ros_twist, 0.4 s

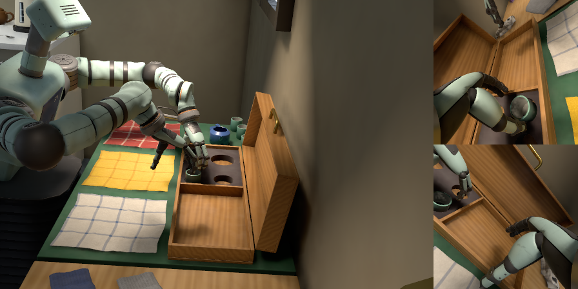R 529 -222 934, 0 0 -100, 100 0 0, 81, tips 13 -10 103, 18 89 104, 3 90 105. L 578 -49 872, 0 0 -100, -60 80 0, 60, tips 13 -4 105, 17 -76 105, 3 -76 106. Base. Camera 590 -1326 1483, 4 92 -40, 100 -1 8

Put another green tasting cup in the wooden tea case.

right_twist: {linear: {x: 0.000, y: 0.000, z: 0.000}, angular: {x: 0.00, y: 0.00, z: 0.00}}
right_gripper: {position: 0.081}
right_thumb: {thumb_x: 0.000, thumb_y: 0.000, thumb_z: 0.000}
right_index: {index_x: 0.000, index_y: 0.000, index_z: 0.000}
right_middle: {middle_x: 0.000, middle_y: 0.000, middle_z: 0.000}
left_twist: {linear: {x: 0.013, y: 0.124, z: 0.062}, angular: {x: 0.00, y: 0.00, z: 0.18}}
left_gripper: {position: 0.064}
left_thumb: {thumb_x: 0.000, thumb_y: 0.000, thumb_z: 0.000}
left_index: {index_x: 0.000, index_y: 0.000, index_z: 0.000}
left_middle: {middle_x: 0.000, middle_y: 0.000, middle_z: 0.000}
cmd_vel: {linear: {x: 0.000, y: 0.000}, angular: {z: 0.000}}
